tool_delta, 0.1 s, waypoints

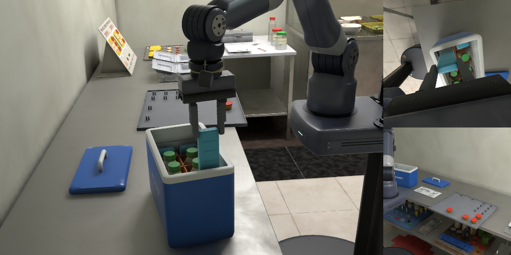R 21 358 823, 1 100 -1, -97 0 -25, 46. Base. Camera 629, -2 39 92, 100 4 0

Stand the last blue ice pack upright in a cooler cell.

R498501551499498502497 B500501500
